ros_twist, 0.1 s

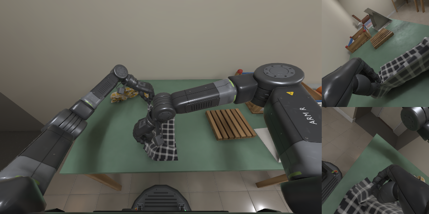R 309 60 131, -1 -18 -98, 2 98 -18, 0, tips 17 46 121, 21 59 126, 4 56 125, -12 52 122, -28 53 109. L 558 68 130, 0 -16 -99, -3 99 -16, 0, tips 12 -40 124, 22 -48 125, 3 -49 126, -13 -47 122, -28 -49 110. Base. Head 0 48. Camera 73 1 621, 67 0 -74, 0 -100 0

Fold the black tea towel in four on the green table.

right_twist: {linear: {x: 0.000, y: 0.063, z: -0.055}, angular: {x: -0.07, y: 0.03, z: 0.00}}
right_gripper: {position: 0.000}
right_thumb: {thumb_x: 0.000, thumb_y: 0.000, thumb_z: 0.000}
right_index: {index_x: 0.000, index_y: 0.000, index_z: 0.000}
right_middle: {middle_x: 0.000, middle_y: 0.000, middle_z: 0.000}
right_ring: {ring_x: 0.000, ring_y: 0.000, ring_z: 0.000}
right_little: {little_x: 0.000, little_y: 0.000, little_z: 0.000}
left_twist: {linear: {x: 0.001, y: 0.057, z: -0.055}, angular: {x: -0.08, y: 0.01, z: 0.00}}
left_gripper: {position: 0.000}
left_thumb: {thumb_x: 0.000, thumb_y: 0.000, thumb_z: 0.000}
left_index: {index_x: 0.000, index_y: 0.000, index_z: 0.000}
left_middle: {middle_x: 0.000, middle_y: 0.000, middle_z: 0.000}
left_ring: {ring_x: 0.000, ring_y: 0.000, ring_z: 0.000}
left_little: {little_x: 0.000, little_y: 0.000, little_z: 0.000}
cmd_vel: {linear: {x: 0.000, y: 0.000}, angular: {z: 0.00}}
head: {pan: 0.00, tilt: 0.00}
